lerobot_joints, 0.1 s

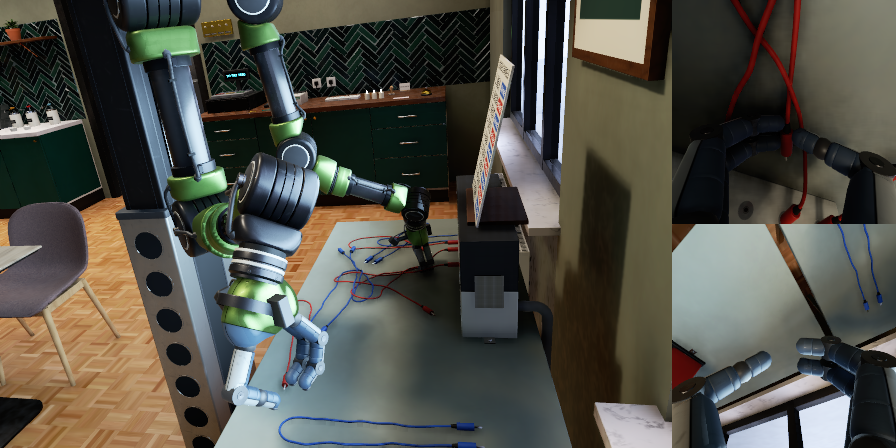R joints 45 -3 120 -34 -95 -114, 320 -538 297, 15 -5 -99, 47 88 2, 24, tips 0 -21 129, 12 20 130, -12 20 131. L joints 12 1 65 -40 -69 -65, 419 353 0, 14 -2 -99, -32 95 -6, 8, tips 0 16 127, 12 -8 130, -12 -10 131. Torso joints 812. Base. Camera 512 -962 679, -24 90 -36, 97 21 -11
{"right_j1.pos": 45.3, "right_j2.pos": -3.1, "right_j3.pos": 120.3, "right_j4.pos": -34.3, "right_j5.pos": -94.7, "right_j6.pos": -113.9, "right_grip.pos": 19, "right_thumb_x.pos": 0.0, "right_thumb_y.pos": -21.1, "right_thumb_z.pos": 129.3, "right_index_x.pos": 11.5, "right_index_y.pos": 20.2, "right_index_z.pos": 130.4, "right_middle_x.pos": -11.5, "right_middle_y.pos": 20.2, "right_middle_z.pos": 130.5, "left_j1.pos": 12.2, "left_j2.pos": 0.5, "left_j3.pos": 65.5, "left_j4.pos": -39.8, "left_j5.pos": -69.5, "left_j6.pos": -65.0, "left_grip.pos": 6, "left_thumb_x.pos": 0.0, "left_thumb_y.pos": 16.3, "left_thumb_z.pos": 126.7, "left_index_x.pos": 11.5, "left_index_y.pos": -8.3, "left_index_z.pos": 130.0, "left_middle_x.pos": -11.5, "left_middle_y.pos": -9.6, "left_middle_z.pos": 131.0, "t1.pos": 811.5, "forward.pos": 0.0, "left.pos": 0.0, "turn_left.pos": 0.0}

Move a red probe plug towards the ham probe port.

{"right_j1.pos": 45.1, "right_j2.pos": -3.1, "right_j3.pos": 120.4, "right_j4.pos": -34.4, "right_j5.pos": -94.9, "right_j6.pos": -113.8, "right_grip.pos": 20, "right_thumb_x.pos": 0.0, "right_thumb_y.pos": -21.4, "right_thumb_z.pos": 130.0, "right_index_x.pos": 11.5, "right_index_y.pos": 20.5, "right_index_z.pos": 130.5, "right_middle_x.pos": -11.5, "right_middle_y.pos": 20.5, "right_middle_z.pos": 130.6, "left_j1.pos": 12.4, "left_j2.pos": 0.7, "left_j3.pos": 64.2, "left_j4.pos": -39.6, "left_j5.pos": -68.6, "left_j6.pos": -64.7, "left_grip.pos": 8, "left_thumb_x.pos": 0.0, "left_thumb_y.pos": 18.5, "left_thumb_z.pos": 129.3, "left_index_x.pos": 11.5, "left_index_y.pos": -5.7, "left_index_z.pos": 130.0, "left_middle_x.pos": -11.5, "left_middle_y.pos": -8.9, "left_middle_z.pos": 130.0, "t1.pos": 810.9, "forward.pos": 0.1, "left.pos": 0.0, "turn_left.pos": 0.0}
